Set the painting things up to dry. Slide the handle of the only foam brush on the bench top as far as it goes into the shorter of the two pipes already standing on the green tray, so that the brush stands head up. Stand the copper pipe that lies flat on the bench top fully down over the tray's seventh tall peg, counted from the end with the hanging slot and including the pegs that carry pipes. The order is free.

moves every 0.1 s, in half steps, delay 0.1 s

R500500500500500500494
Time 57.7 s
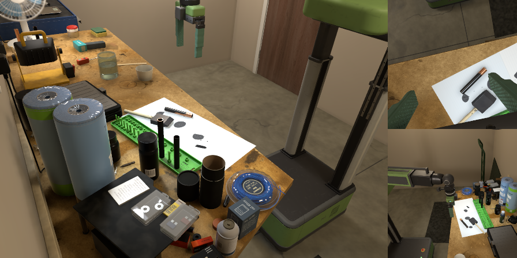C535 R500587495500600500553500415110e523520504

R497500490499504504500
R492500477498510510484
R488498461500518517500
R483496450499526523490
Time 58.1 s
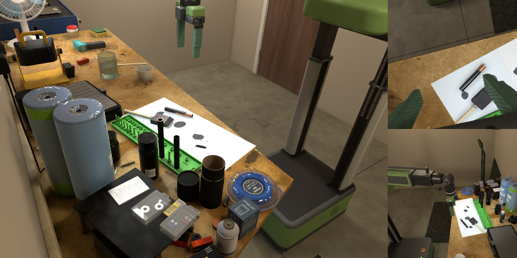C535 R499587493497600500550501413094e524520503

R481494445498532527500
R481490445497534529490
R484486448497534529500
R486484454496532531490
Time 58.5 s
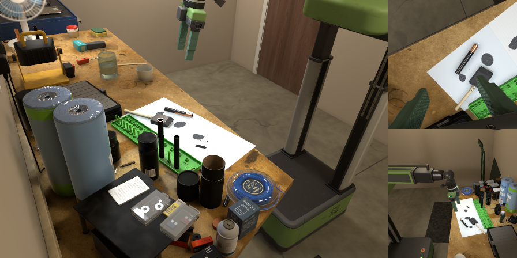C535 R496586484481598501532507406074e530520495

R489480457496532531500
R491478462496532531490
R494476467497534529500
R496472473497534529490
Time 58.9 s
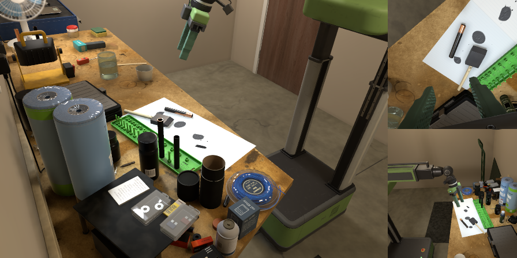C535 R494583477464593505511510401054e539520487

R501470477499532530500
R505468483498532532496
R510466485498532532500
R513464488496534531500
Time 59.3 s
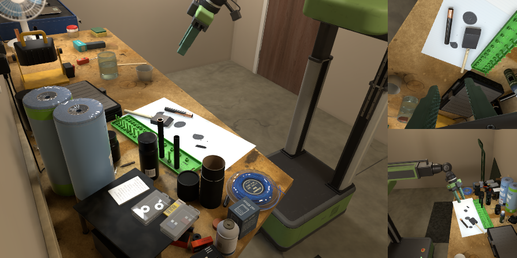C535 R495578473450586513489509401040e547520480

R516462493497534529500
R520460497497534529500
R522462500499530525500
R521468502498524521500
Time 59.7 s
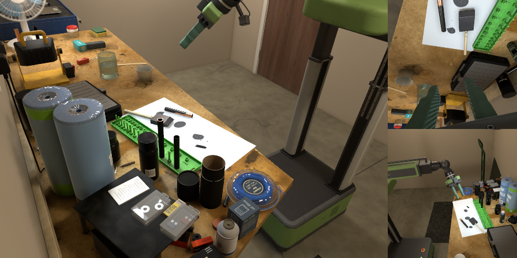C535 R498572472439576523468503405040e556521473

R514478501499516514500
hold
R502496501
hold
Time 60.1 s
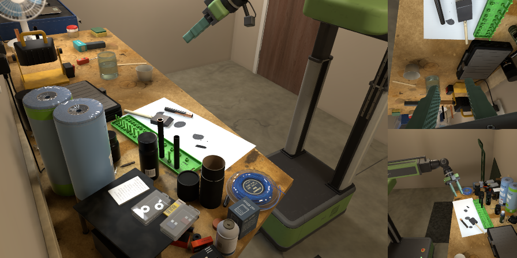C535 R500568472436571528460500408040e561520470

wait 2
R500506500e500506500
R500514500e500516500
R500526500e501528498
R500538500e501538498
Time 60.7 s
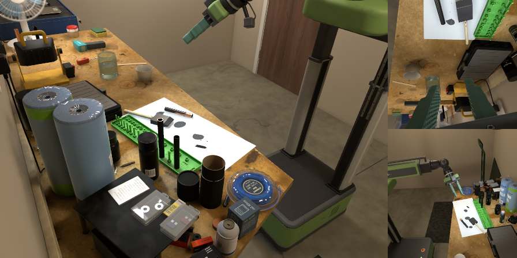C535 R500569472435571528460500408040e561521470

R500550500e498546499
R500560500e496554500
R498568499e493556502
R498568499e493556502
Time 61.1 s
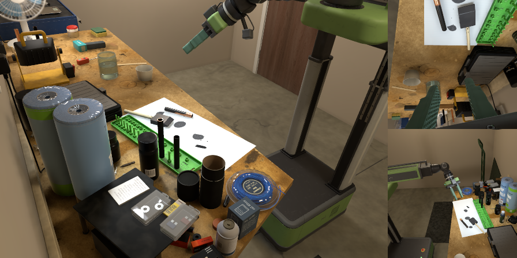C535 R500578472436571528460500408040e561529470

R500564500e496556500
R500562500e498556499
R500562500e500556500
R500560500e500556500
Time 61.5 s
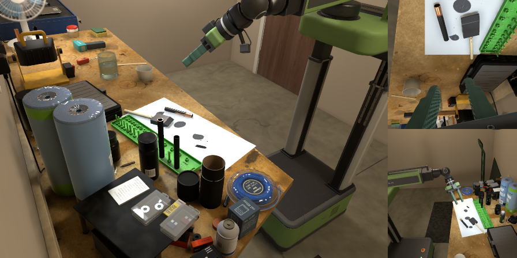C535 R500588472436572528460500408040e561539470

R500560500e500556500
R500560500e500556500
R500564500e498556499
R500564500e498556499
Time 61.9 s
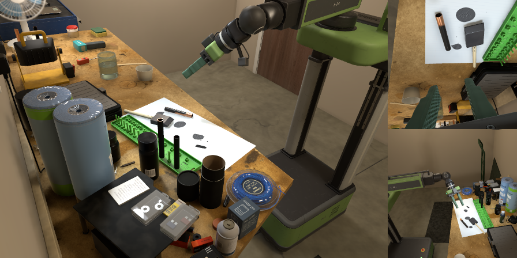C535 R500598472436572528460500408040e561549470

R500562500e498556499
R500560500e501556498
R500562500e500556500
R500562500e498556499
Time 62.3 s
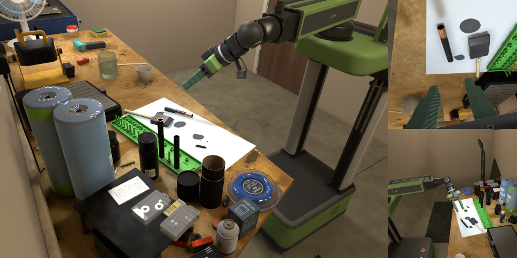C535 R500608472436572528460500408040e561559471

R500560500e498556499
R500560500e498556499
R500562500e498556499
R500562500e498556499
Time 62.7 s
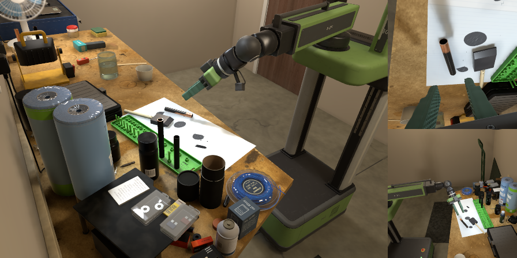C535 R500618472436572528460500408040e561569471

R500556500e501556498
R500548500e506556496
R501536498e503542497
R500522500e501526498
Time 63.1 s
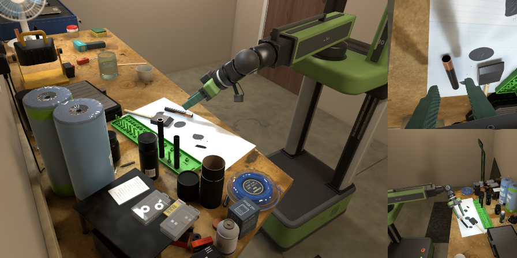C535 R500628472436571528460500408040e561579470

Re501512498
hold
hold
R496506500499500497500
R490512503498500493500
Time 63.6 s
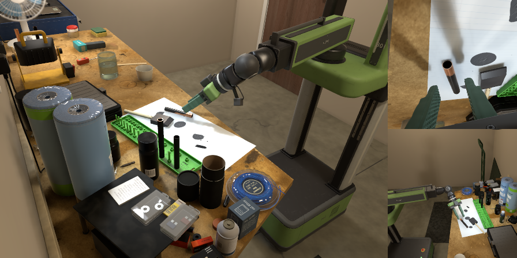C535 R500629472435571528460500408040e562582470

R488520504496500488500
R488526504493500484491
R490530505491500484500
R490528505492500482494
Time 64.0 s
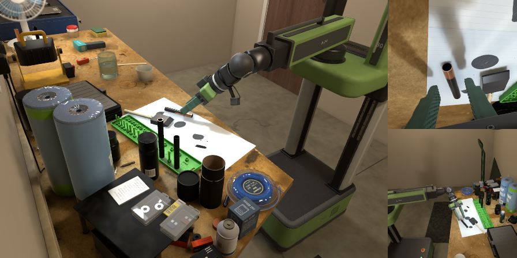C535 R498632473440575527460500408034e557582471

R492524503493500484500
R496518500496500488500
hold
R500506500
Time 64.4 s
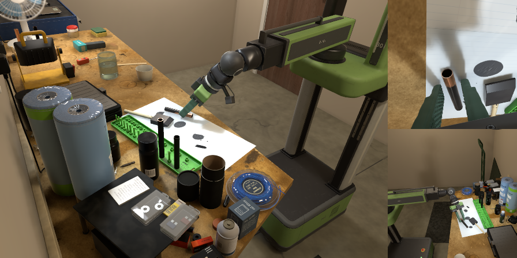C535 R497636473447581524460500408028e552582473

hold
R500500500498500499472
hold
hold
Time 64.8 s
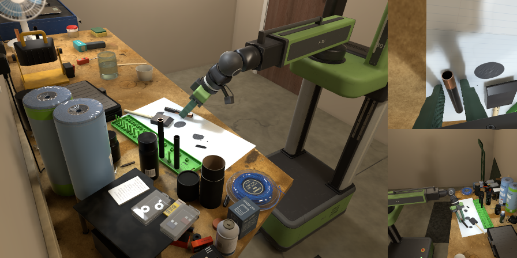C535 R497637473448582523460500408019e551582473

R500500500
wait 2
R498490495497502507500
R494482487493504517500
R492474477486508525500
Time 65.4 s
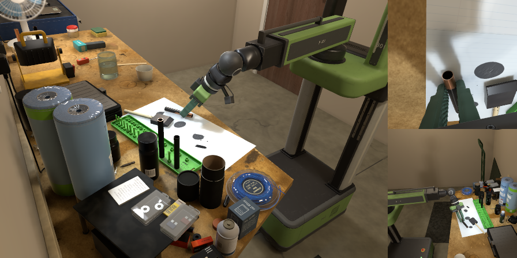C535 R497637473447582523459499409015e552582473

R488472470476510529500
R486472464467510528500
R487472463464510527500
R488474461461510523500
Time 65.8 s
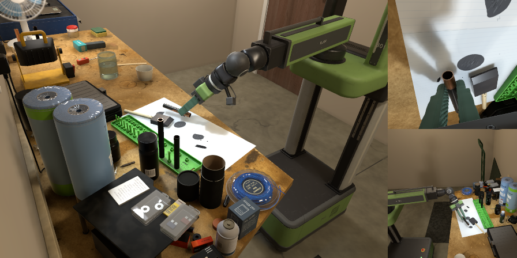C535 R495633468436575516456482412015e557582474

R488476461458510520500
R487476463457510515500
R487478463456508513500
R487478463457508511500
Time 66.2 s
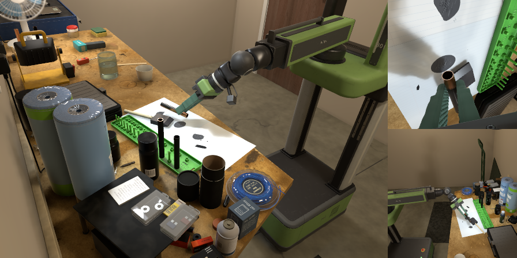C535 R493628462428569503454456423015e560582476

R485480462455508510500
R485480462454510508500
R486480464454508503500
R486480464454508501500
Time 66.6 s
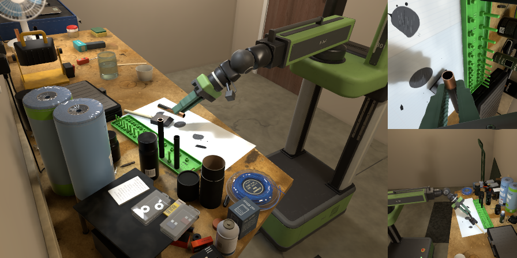C535 R490625455424564489454435440015e560582478

R485480466455508499500
R485480468455508499500
R486480469454508497500
R486478471455508495500
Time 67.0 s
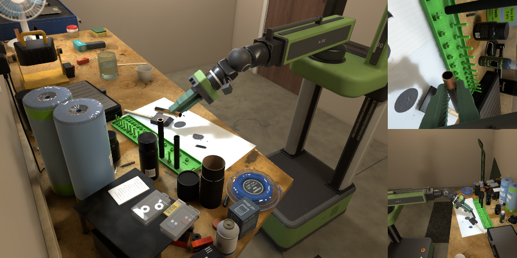C535 R488622449423560476451422462015e559582480

R485478473454508492500
R484478474454508492500
R484478476454508491500
R483478478457506489500
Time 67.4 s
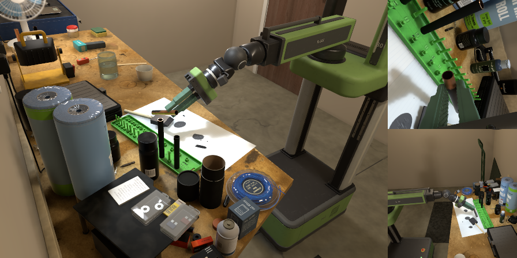C535 R485618444424554464446417488015e556582483

R482478480458506488500
R481478482456506485500
R481480484456506485500
R480480486457506483500
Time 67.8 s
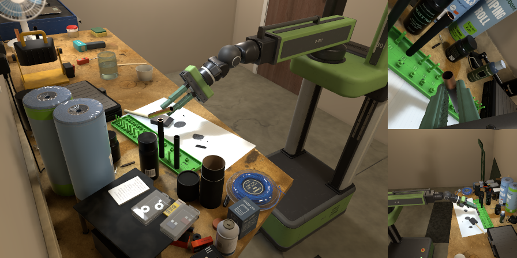C535 R482615440426549454440421512015e552582485

R477482487458508481500
R477482489459508479500
R476482490459506479500
R475484492459506478500
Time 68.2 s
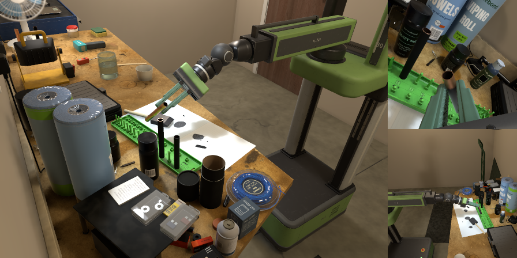C535 R479612438429545445432434533015e547582488

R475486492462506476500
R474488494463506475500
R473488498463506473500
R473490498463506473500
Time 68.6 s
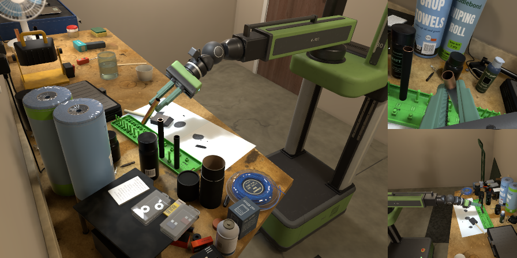C535 R474609437433541438426454549015e541582491

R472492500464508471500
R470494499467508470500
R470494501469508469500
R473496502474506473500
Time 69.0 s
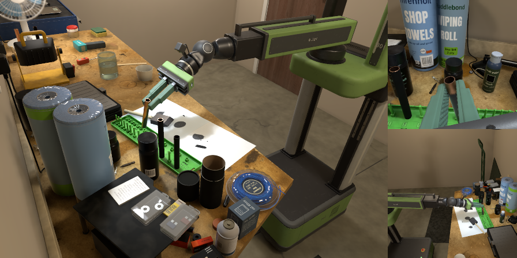C535 R469608436438538432422480560014e533582493

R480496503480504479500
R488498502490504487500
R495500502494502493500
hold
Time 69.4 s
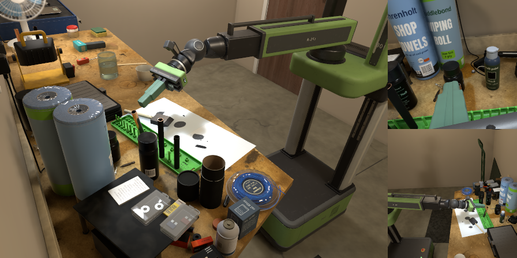C535 R466608437441538429423499564000e528582495

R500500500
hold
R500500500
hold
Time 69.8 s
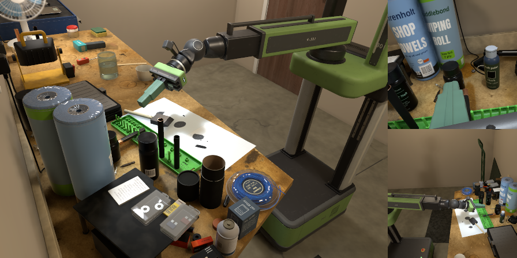C535 R465608437441538429423500564000e528582495

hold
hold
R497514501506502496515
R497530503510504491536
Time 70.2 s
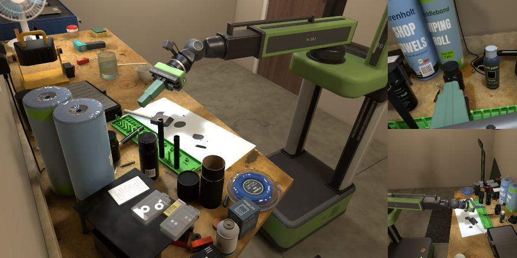C535 R465608437441538429423500564000e528582495

R495548502517508485500
R494560504523510481500
R492566503524512477500
R491566505524510477500
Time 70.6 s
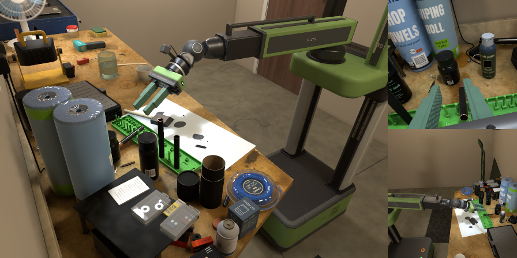C535 R465614437442548434425500567036e526582492

R494556504521510480500
R494544504517508483500
R497526503
hold
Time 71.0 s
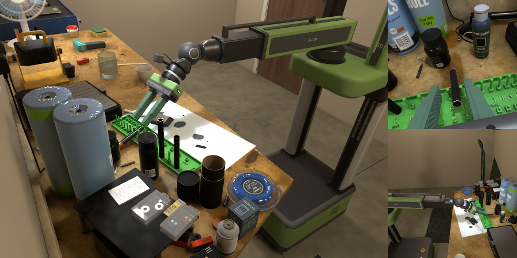C535 R463624438445562445429500571036e523582487

R500504500503500499500
hold
hold
hold
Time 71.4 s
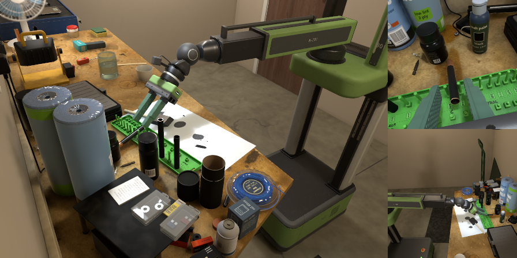C535 R463626438445565447430500571036e522582486

R502514501505500493500
R502526501511500489496
R502534501514500486500
R502534501514500486493
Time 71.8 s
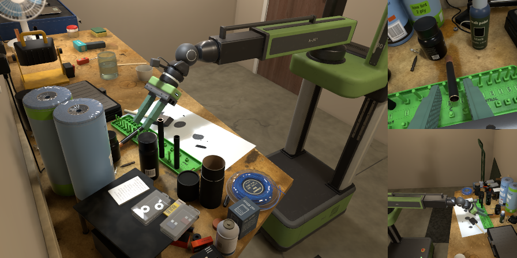C535 R463628438448568449430500571032e521582485

R502528501511500487500
R500522500510500491500
R500514500507500494500
hold
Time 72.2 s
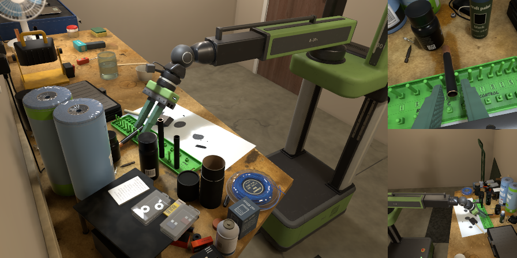C535 R464633438453575454430500571028e517582481

hold
R500500500500500500472
hold
hold
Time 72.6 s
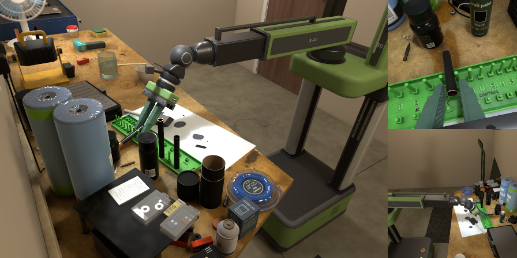C535 R464633438454576455430500571016e517582481

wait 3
R500496500
R500488500e500488500
R500472500e500474500
R500456500e501458503
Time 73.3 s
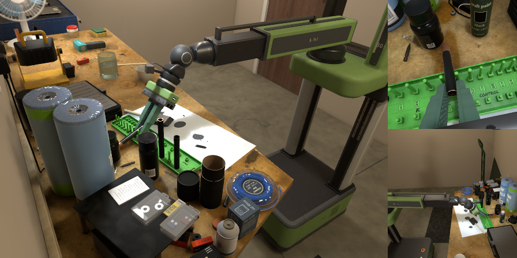C535 R464633438453576455430500571015e517582481

R500442500e503448503
R500430500e506444507
R500430500e506444507
R500434500e503444503
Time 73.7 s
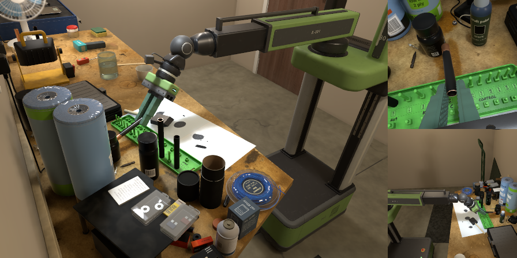C535 R464624438453575454430500571015e517574481

R500436500e501444503
R500436500e501444503
R500436500e501444503
R500438500e500444500
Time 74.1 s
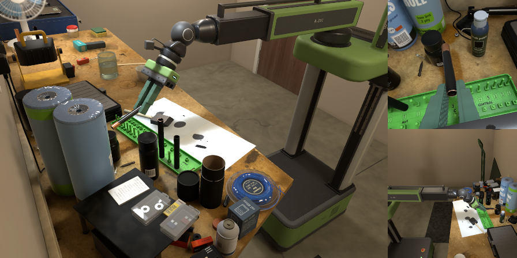C535 R464614438452575454430500571015e518564481

R500438500e500444500
R500438500e500444500
R500442500e498444499
R500454500e493448495
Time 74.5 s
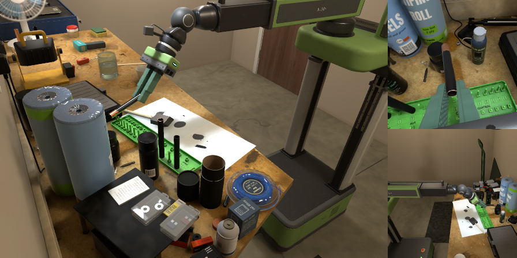C535 R464604438453575454430500571015e517554481

R500470500e495466496
hold
hold
hold
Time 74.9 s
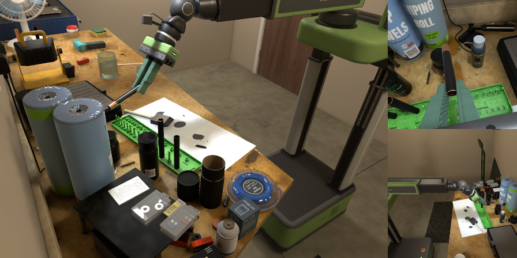C535 R464598438453576455430500571015e517547481

R494510487508490501500
R489518472519478501500
R484524464525470501500
R484522464530464505500
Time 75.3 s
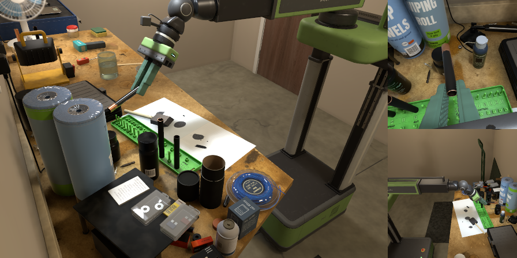C535 R463599437456578456426496567015e515547478

R490516477535444520500
R496508488544420537500
R500502496548402547500
R500500500550392552500
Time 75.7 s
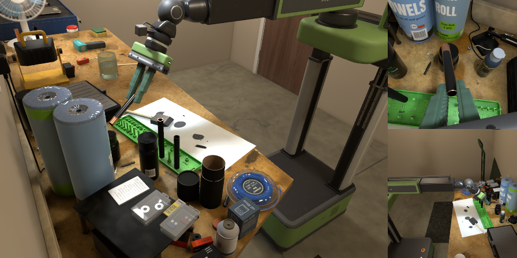C535 R461602432461583460411476538015e509547471

R500500500552390555500
R500500500553388555500
R500500500553388555500
R500500500554388554500
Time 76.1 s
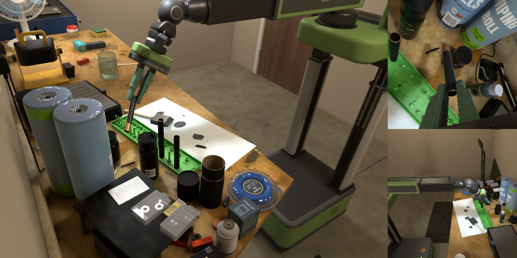C535 R461602432460582460421447468015e509547471

R500500500554388554500
R500498500554388554500
R500498500553388555500
R500498500552390553500
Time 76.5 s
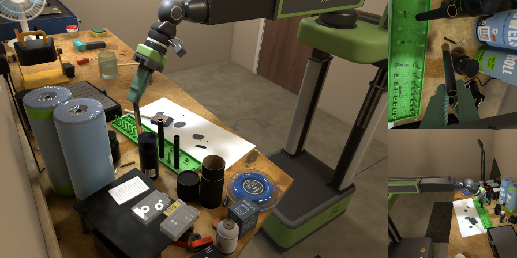C535 R461602432461583460481450416015e509547471

R500500500549396550500
R500500500544406545500
R500500500537424538500
R500500500529440531500
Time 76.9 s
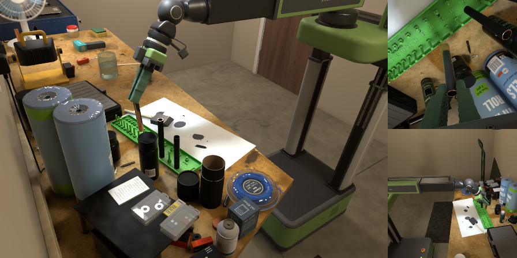C535 R461602432461583460548481414015e509547471

R500500500517464517500
R500500500508482507500
R500500500503494503500
R500500500
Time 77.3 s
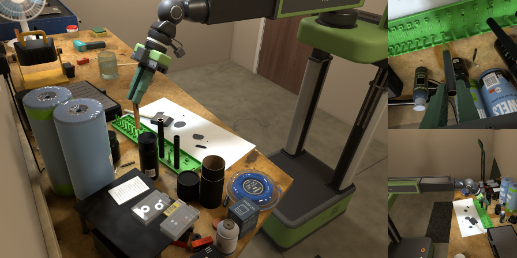C535 R461602432461583460571499429015e509547471

hold
hold
R500506500e500506500
R500518500e499520502
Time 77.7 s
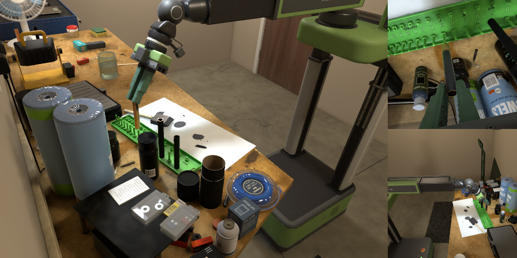C535 R461602432461583460571500430015e509547471

R500536500e498536499
R500552500e496548499
R500560500e496554499
R500556500e500556500
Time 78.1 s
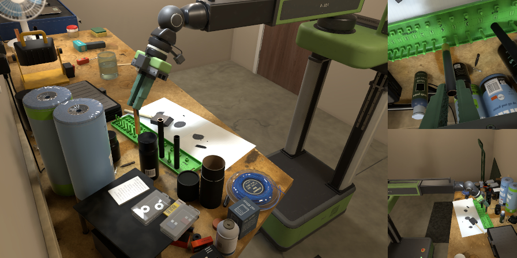C535 R461608432461583460571500430015e509552471

R500542500e501542503
hold
hold
hold
